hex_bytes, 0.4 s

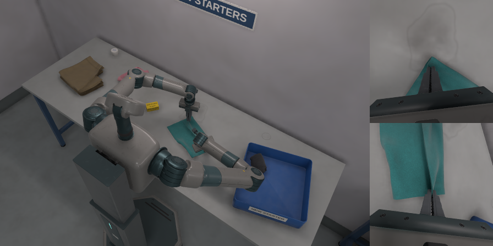R 168 1536 1029, 21 90 39, 89 -34 30, 3. L 59 1540 1273, 0 100 1, 95 0 -32, 3. Base. Camera 1565, 2 78 63, 100 -2 0

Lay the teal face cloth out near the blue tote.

7FA8018017F080C7FFCDC8037FA7FD7E67EF803CE8800800800
